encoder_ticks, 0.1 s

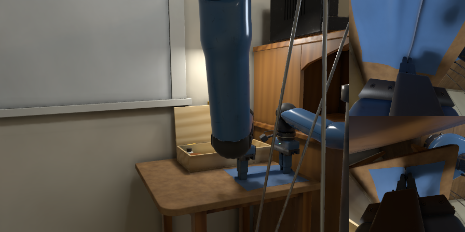R joints 1 -2 104 0 -101 91, 422 -220 733, 0 0 -100, -100 3 0, 7. L joints -36 12 87 0 -99 -56, 427 -36 733, 0 0 -100, -100 3 0, 2. Torso joints 629. Base. Camera -437 484 1107, 95 -29 -14, -30 -95 -3
2054,2024,3227,2045,894,3085,7,1639,2182,3036,2047,924,1412,2,629,0,0,2048

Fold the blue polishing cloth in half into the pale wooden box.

2056,2023,3222,2046,900,3083,2,1640,2184,3030,2046,929,1411,1,628,0,0,2048
